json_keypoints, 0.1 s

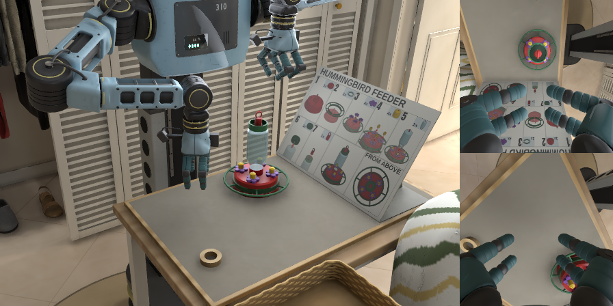R 340 -169 108, 0 0 -100, -81 58 0, 62, tips 19 -39 122, 19 39 122, -19 39 122, -19 -39 122. L 323 85 308, 0 -1 -100, -100 4 0, 24, tips 19 20 109, 19 -20 108, -19 -20 109, -19 20 109. Base. Camera 1225 -672 711, -73 50 -46, 55 83 1
{"right": {"points": [340.0, -169.0, 227.8, 372.8, -192.9, 107.7, 306.4, -145.2, 107.9], "thumb": [18.6, -39.1, 122.2], "index": [18.6, 38.8, 121.9], "middle": [-18.6, 39.0, 121.9], "ring": [-18.6, -39.0, 122.0]}, "left": {"points": [323.1, 85.7, 428.4, 301.6, 85.6, 308.4, 345.3, 83.8, 308.5], "thumb": [18.6, 20.0, 108.5], "index": [18.6, -20.0, 108.3], "middle": [-18.6, -20.0, 108.9], "ring": [-18.6, 19.8, 108.6]}, "base": [0.0, 0.0, 0.000]}

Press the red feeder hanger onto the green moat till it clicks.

{"right": {"points": [340.0, -168.8, 227.8, 372.9, -192.9, 107.8, 306.5, -145.0, 107.9], "thumb": [18.6, -39.7, 122.6], "index": [18.6, 38.8, 121.8], "middle": [-18.6, 39.1, 121.8], "ring": [-18.6, -39.7, 122.2]}, "left": {"points": [325.6, 107.2, 446.3, 303.6, 108.0, 326.3, 347.5, 106.2, 326.3], "index": [18.6, -20.5, 108.4], "middle": [-18.6, -19.6, 108.7], "ring": [-18.6, 19.8, 108.5]}, "base": [-0.1, 0.0, 0.000]}
